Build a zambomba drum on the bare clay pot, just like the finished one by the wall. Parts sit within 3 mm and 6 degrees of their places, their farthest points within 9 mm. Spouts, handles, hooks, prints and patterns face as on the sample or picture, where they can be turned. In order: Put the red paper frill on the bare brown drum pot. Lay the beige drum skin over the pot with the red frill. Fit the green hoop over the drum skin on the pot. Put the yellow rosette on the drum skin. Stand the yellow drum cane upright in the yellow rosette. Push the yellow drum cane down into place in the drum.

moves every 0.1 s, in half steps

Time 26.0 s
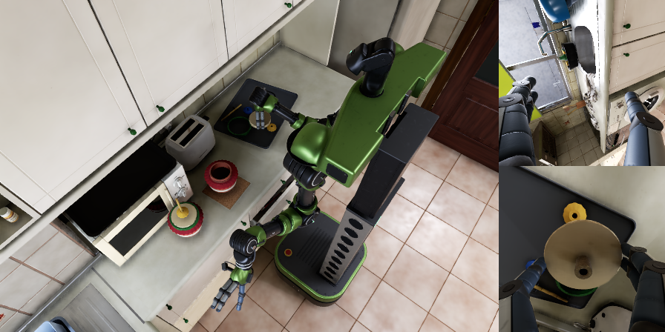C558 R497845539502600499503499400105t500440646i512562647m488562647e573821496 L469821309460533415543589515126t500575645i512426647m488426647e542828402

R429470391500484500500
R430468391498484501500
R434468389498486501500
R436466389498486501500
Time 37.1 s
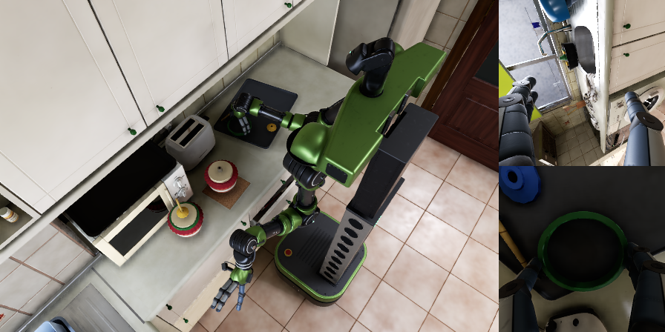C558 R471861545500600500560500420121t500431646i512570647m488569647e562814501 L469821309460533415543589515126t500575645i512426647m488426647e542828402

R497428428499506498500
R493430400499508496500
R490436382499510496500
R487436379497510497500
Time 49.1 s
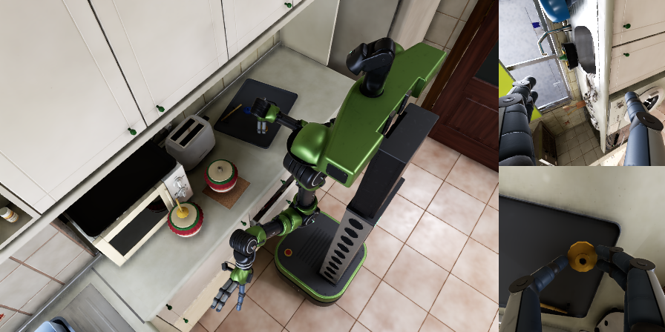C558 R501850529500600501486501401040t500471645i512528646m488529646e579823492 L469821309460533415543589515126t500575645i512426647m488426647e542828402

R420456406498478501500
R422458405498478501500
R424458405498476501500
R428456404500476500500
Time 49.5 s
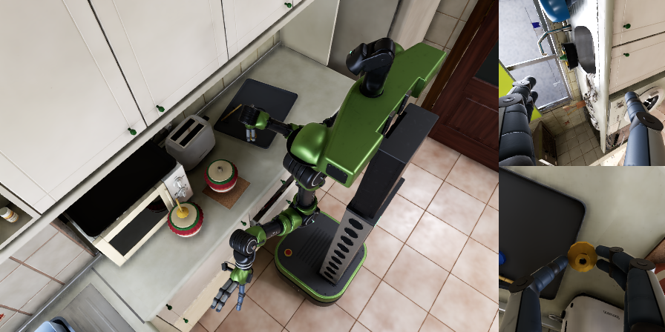C558 R486843512500600500500500400040t500471645i512528646m488529646e568819488 L469821309460533415543589515126t500575645i512426647m488426647e542828402

R428454404501476502500
R429454401499478502500
R431454401499478502500
R435454400498478501500
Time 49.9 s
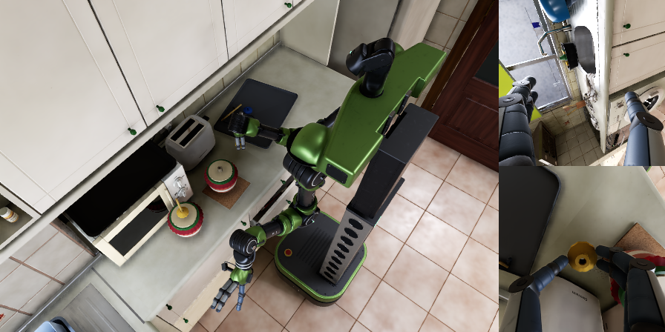C558 R473835495500600500514500401040t500471645i512528646m488529646e557813482 L469821309460533415543589515126t500575645i512426647m488426647e542828402

R437452399500478500500
R439450399500478500500
R439448399498480501500
R441450398498480501500
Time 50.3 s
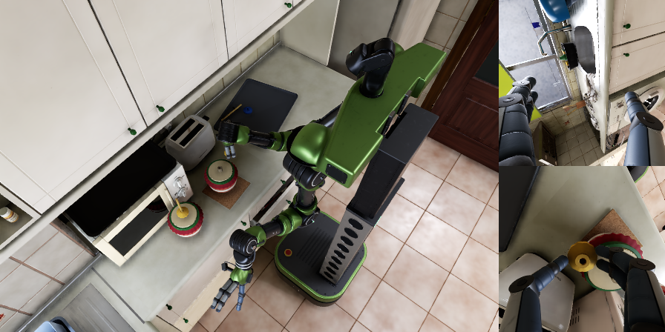C558 R462827477500600500527500404040t500471645i512528646m488529646e547805474 L469821309460533415543589515126t500575645i512426647m488426647e542828402

R446452401498482501500
R453462413501482502500
R464478431499486502500
R478500452499490502500
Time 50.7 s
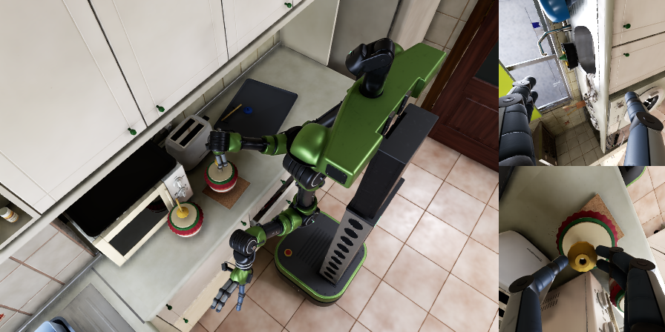C558 R453821462500600500536500407040t500471645i512528646m488529646e539796466 L469821309460533415543589515126t500575645i512426647m488426647e542828402

R491518475
R499522490
R502516499
R502508499
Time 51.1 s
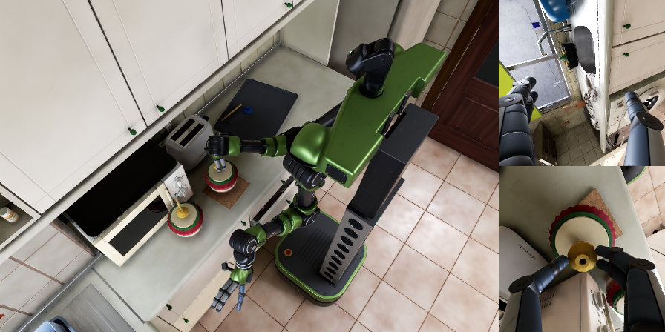C558 R452824460500600500538500407040t500471645i512528646m488529646e539795465 L469821309460533415543589515126t500575645i512426647m488426647e542828402

hold
hold
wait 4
R505498503
hold
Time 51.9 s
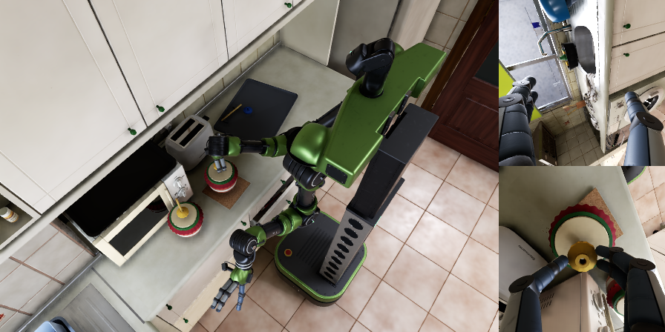C558 R452825460500600500538500407040t500471645i512528646m488529646e539796465 L469821309460533415543589515126t500575645i512426647m488426647e542828402

hold
hold
R502508501
R503520503
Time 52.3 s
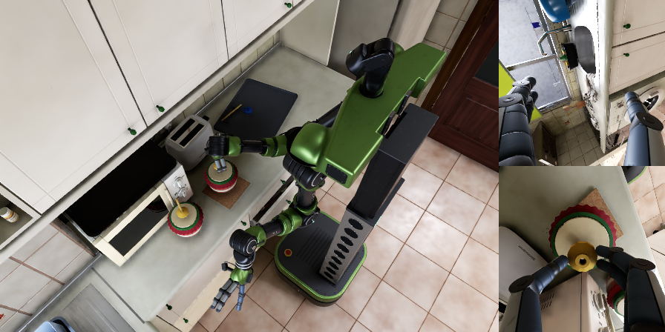C558 R452825460499600500538500407040t500471645i512528646m488529646e539796465 L469821309460533415543589515126t500575645i512426647m488426647e542828402

R505526503
R505524503
R502514501500500500500
R502508501
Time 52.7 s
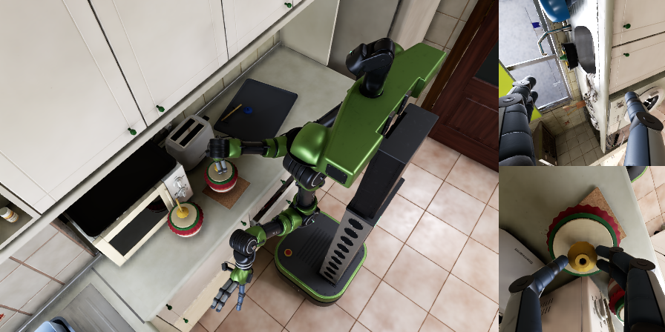C558 R453830460500600500538500407040t500471645i512528646m488529646e540797466 L469821309460533415543589515126t500575645i512426647m488426647e542828402

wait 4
Rt500501500
Rt500499500i500501500m500501500
Rt500497500i500502500m500502500
Rt500496500i500504500m500504500
Rt500495500i500505500m500505500
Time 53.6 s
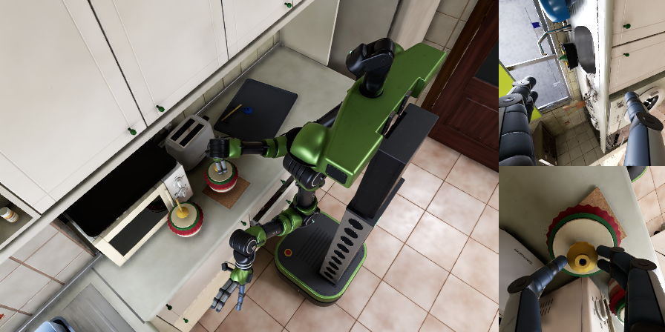C558 R453830460500600500538500407045t500469645i512530646m488531646e540797466 L469821309460533415543589515126t500575645i512426647m488426647e542828402

Rt500494500i500506500m500506500
hold
hold
hold
R504496499
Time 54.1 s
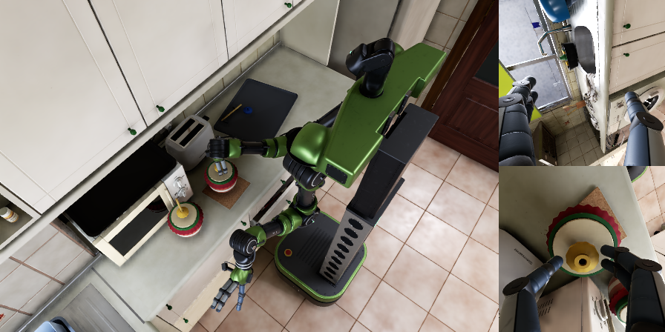C558 R453830460500600500538500407056t500463645i512535646m488536646e540797466 L469821309460533415543589515126t500575645i512426647m488426647e542828402

R504484499
R503468503t500504500i500496500m500496500
R508452521500498500500t500505500m500495500
R512446542499498498500i500496500
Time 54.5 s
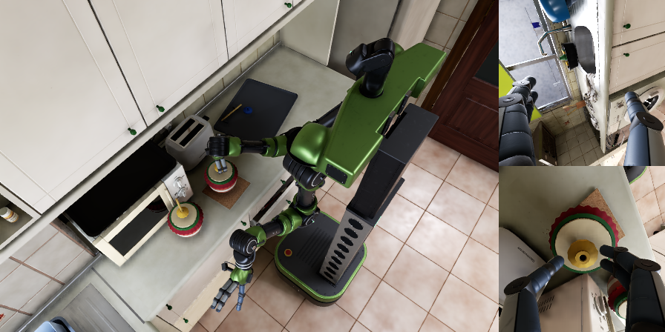C558 R453826461500600500538500407051t500466645i512533646m488534646e539796466 L469821309460533415543589515126t500575645i512426647m488426647e542828402

R523458575497494497500t500501500i500499500m500499500
R528476602497492497500t500505499i500496500m500496500
R533498621497492497500t500502500i500499500m500499500
R535512627499492496500t500506499i500496499m500495499
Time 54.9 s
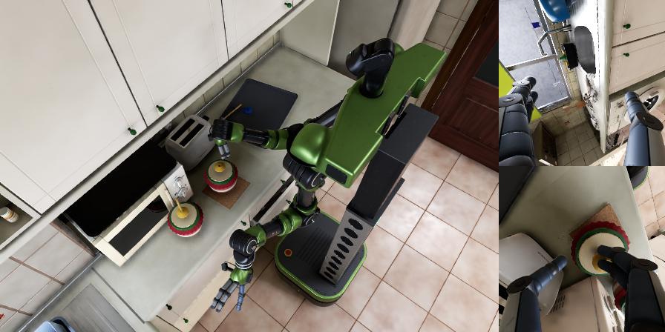C558 R457821477502600498542498409044t500470645i512530646m488530646e541800474 L469821309460533415543589515126t500575645i512426647m488426647e542828402

R533524628499490498500t500499501i500500501m500500501
R528534625499490498500i500500501m500500501
R524540624502490499500
R520544625502490499500
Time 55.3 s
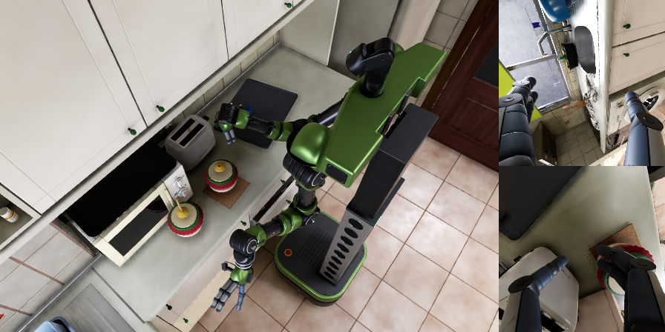C558 R461826499503600498547496412044t500469646i512530647m488530647e546806484 L469821309460533415543589515126t500575645i512426647m488426647e542828402

R514544625502488499500
R510546626500488500500
R503544626500488500500
R501546626501486502500
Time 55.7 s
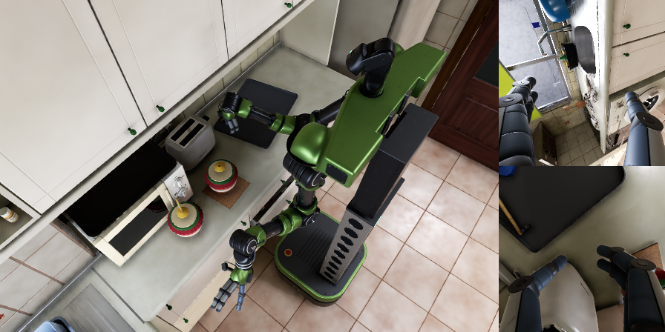C558 R463834521504600498553496415044t500469646i512530647m488530647e550808494 L469821309460533415543589515126t500575645i512426647m488426647e542828402

R497544625501486502500
R497544625501486504500
R495542626501486504500
R493542626501486504500
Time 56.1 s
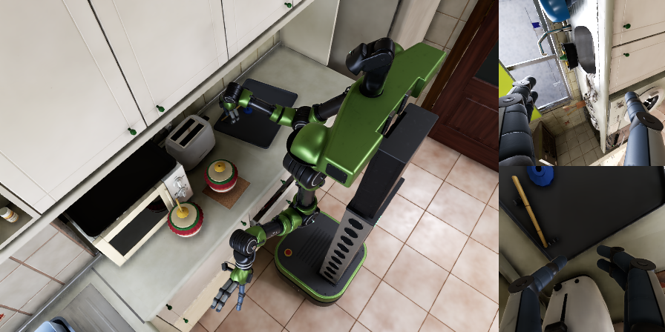C558 R462843544504600498560497420044t500469646i512530647m488530647e550806503 L469821309460533415543589515126t500575645i512426647m488426647e542828402

R495542626502486506500
R497542623502488506500
R499544608502488506500
R499544587504490505500
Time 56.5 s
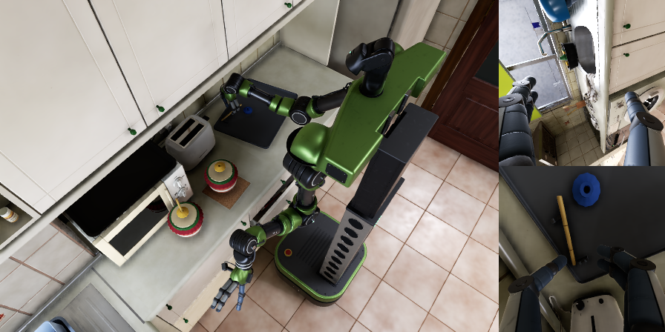C558 R460850565502600499566498425044t500469646i512530647m488530647e548801514 L469821309460533415543589515126t500575645i512426647m488426647e542828402

R500544554
R503538524
R502524506
R502512499
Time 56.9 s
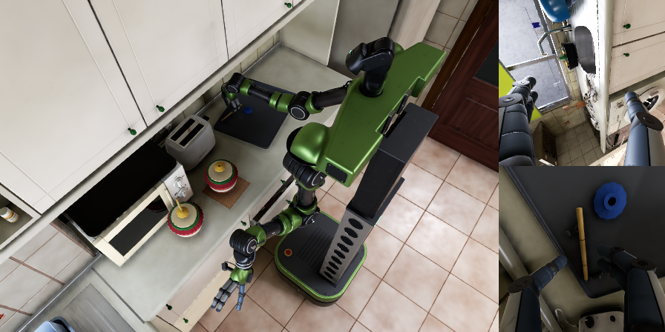C558 R460857572500600500568500427044t500469646i512530647m488530647e548798517 L469821310460533415543589515126t500575645i512426647m488426647e542828402

R502504499
hold
hold
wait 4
R501498498
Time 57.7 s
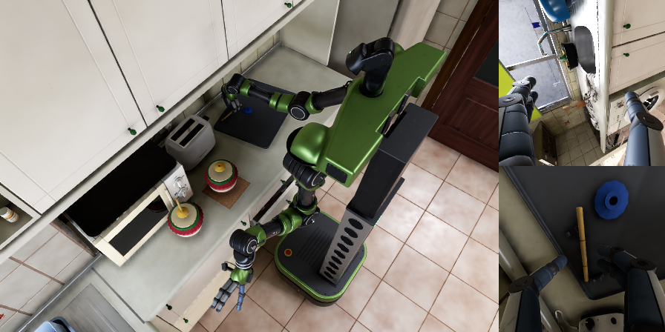C558 R460858572500600500568500427044t500469646i512530647m488530647e548798517 L469821309460533415543589515126t500575645i512426647m488426647e542828402

hold
hold
hold
R501504498503498497500t500505500i500495500m500495500
R500508494506498492500t500512500i500488500m500488500
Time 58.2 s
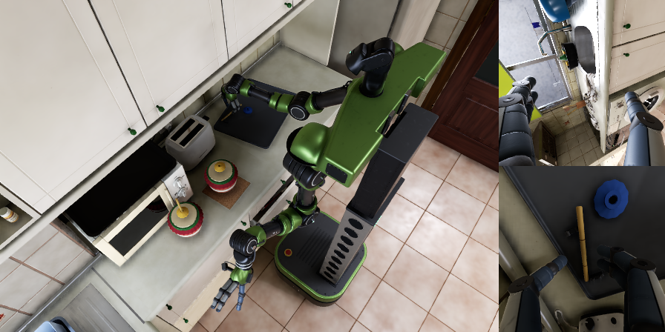C558 R460858572500600501569500427042t500470646i512529647m488529647e547798517 L469821309460533415543589515126t500575645i512426647m488426647e542828402

R500518492509498489500t500504499i500497499m500497499
R500524492509500489500t500502500i500497500m500497500
R502530493t500501500i500499500m500498500
R503526495503500497500t500506499i500495499m500494499
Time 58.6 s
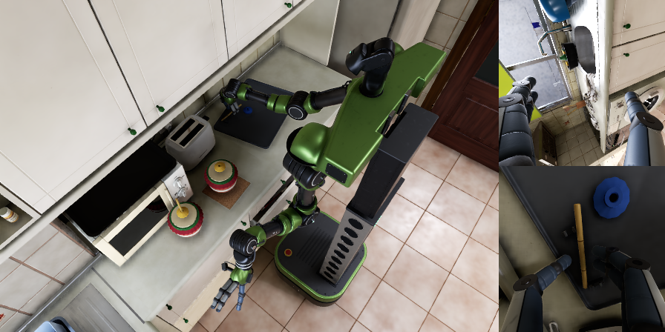C558 R459863571507600506569500428030t500476645i512523647m488523647e545796516 L469821309460533415543589515126t500575645i512426647m488426647e542828402

R504518499t500503500i500497500m500496500
R504510499t500502500i500498500m500498500
Rt500505499i500496499m500496499
Rt500501500i500499500m500499500
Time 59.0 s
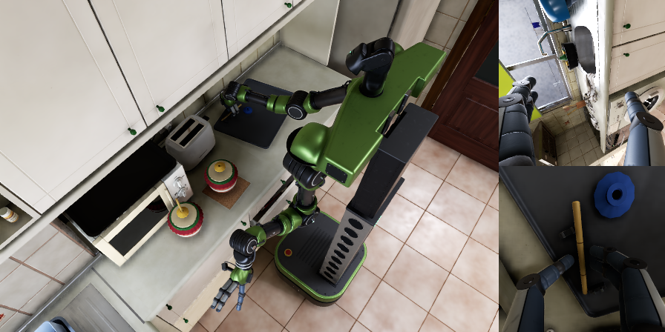C558 R459865571507600506569500428021t500481645i512519646m488518646e544796516 L469821309460533415543589515126t500575645i512426647m488426647e542828402

R502500499t500504499i500497499m500496499
Rt500501501i500498501m500498501
Rt500503501i500497501m500496501
Rt500503501i500497501m500496501
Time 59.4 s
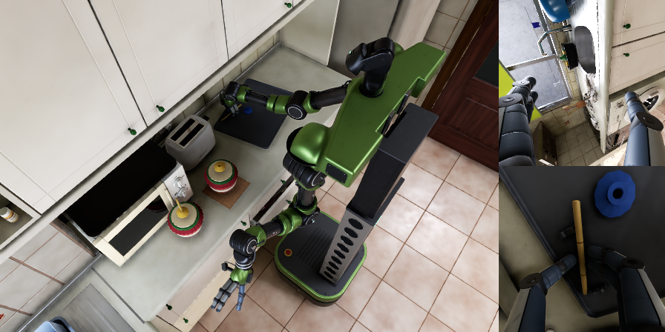C558 R459865571507600506569500428015t500483645i512517647m488515647e544796516 L469821309460533415543589515126t500575645i512426647m488426647e542828402

Rt500505500i500495500m500494500
Rt500505500i500494500m500494500
Rt500505500i500494500m500494500
Rt500503500i500494500m500494500
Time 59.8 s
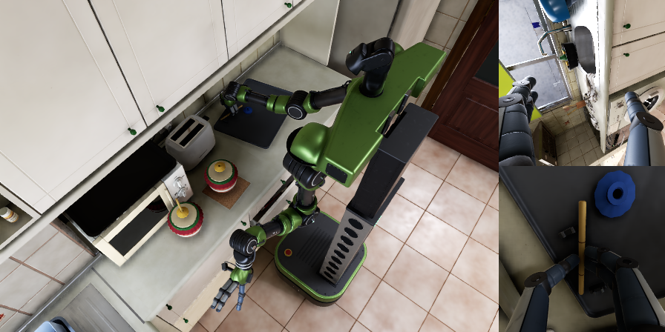C558 R459865571507600506569500428006t500488646i512512647m488510648e544796516 L469821309460533415543589515126t500575645i512426647m488426647e542828402

Rt500504498i500497498m500496498
Rt500508496i500494497m500494496
Rt500511494i500492495m500492495
Ri500492496
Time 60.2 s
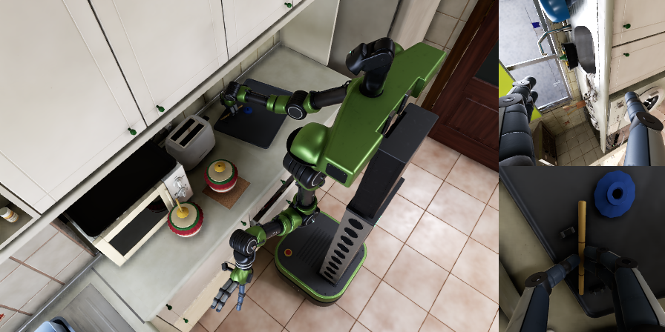C558 R459866571507600506569500428003t500489645i512511647m488509647e544796516 L469821309460533415543589515126t500575645i512426647m488426647e542828402

Rt500510496i500491497m500491497
Rm500491496
hold
hold
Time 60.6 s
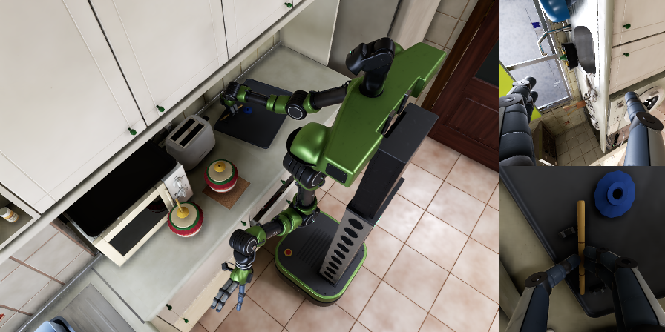C558 R459865571507600506569500428003t500489645i512511647m488509647e544796516 L469821309460533415543589515126t500575645i512426647m488426647e542828402

R504484499
R503466497
R508444483497500503500
R515430465493498506500
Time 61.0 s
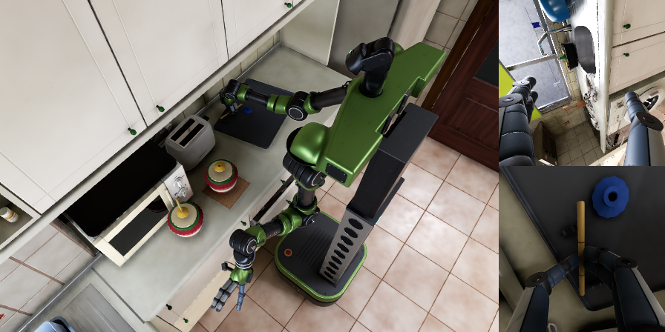C558 R459861570507600506569500428003t500489645i512511647m488509647e545797515 L469821309460533415543589515126t500575645i512426647m488426647e542828402

R525430433488496509500
R532434406483496513500
R533440387479494514500
R530442382478494517500
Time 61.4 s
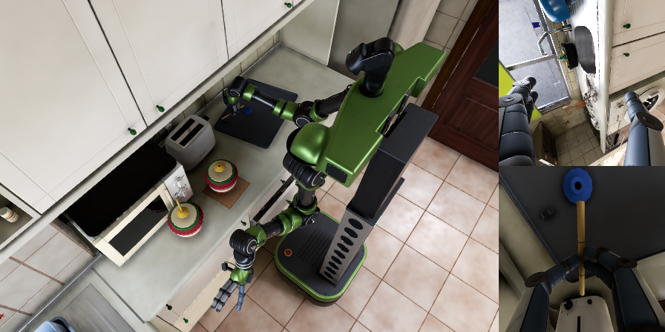C558 R464849555499600498571499429003t500489645i512511647m488509647e554807508 L469821309460533415543589515126t500575645i512426647m488426647e542828402

R520444378476494517500
R512442378476494519500
R502442377476494519500
R492440380478496518500
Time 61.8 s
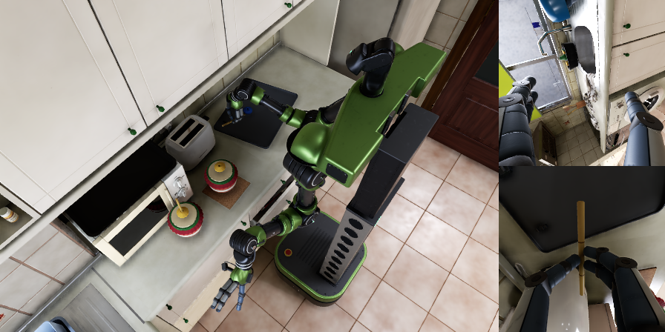C558 R466839534488598484574498432003t500489645i512511647m488509647e561814501 L469821309460533415543589515126t500575645i512426647m488426647e542828402

R484440380478496518500
R478442382478496518500
R472442383478496518500
R468440384478496518500
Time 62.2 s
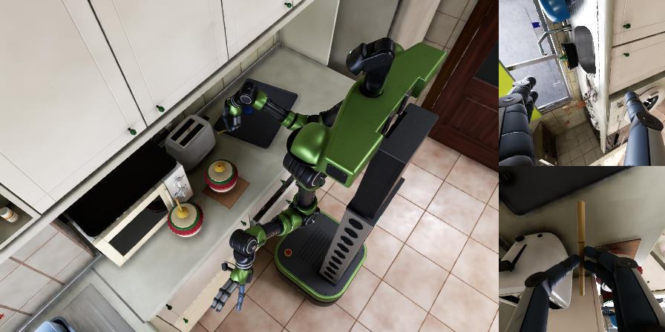C558 R462829513478593472575498434003t500489645i512511647m488509647e562815496 L469821309460533415543589515126t500575645i512426647m488426647e542828402

R466438385480496518500
R468438384480496518500
R468438384480496518500
R471440386478496518500
